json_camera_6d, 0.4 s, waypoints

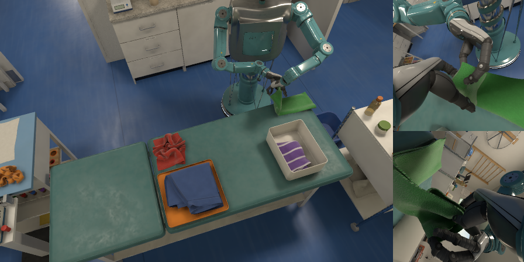R 551 -276 1782, 10 92 -38, 98 -16 -13, 0, tips 14 43 123, 21 57 126, 2 58 126. L 540 -246 1776, 29 62 73, 83 22 -51, 88, tips 15 5 125, 21 -96 127, 4 -100 125. Base. Camera 2253, -7 -54 -84
{"right": {"position": [0.551, -0.276, 1.782], "rotation": [0.183, 0.359, 0.915, 0.978, -0.164, -0.131], "gripper": 0.000, "thumb": [0.014, 0.043, 0.123], "index": [0.021, 0.057, 0.126], "middle": [0.002, 0.058, 0.126]}, "left": {"position": [0.540, -0.246, 1.776], "rotation": [0.476, -0.757, 0.448, 0.830, 0.218, -0.514], "gripper": 0.088, "thumb": [0.015, 0.005, 0.125], "index": [0.021, -0.096, 0.127], "middle": [0.004, -0.100, 0.125]}, "base": [0.000, 0.000, 0.000]}

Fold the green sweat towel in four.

{"right": {"position": [0.551, -0.276, 1.782], "rotation": [0.181, 0.359, 0.915, 0.978, -0.164, -0.129], "gripper": 0.000, "thumb": [0.019, 0.069, 0.110], "index": [0.020, 0.034, 0.115], "middle": [0.004, 0.045, 0.119]}, "left": {"position": [0.546, -0.240, 1.776], "rotation": [0.423, -0.779, 0.464, 0.853, 0.170, -0.493], "gripper": 0.081, "thumb": [0.015, 0.002, 0.125], "index": [0.021, -0.093, 0.125], "middle": [0.004, -0.095, 0.125]}, "base": [0.000, 0.000, 0.000]}
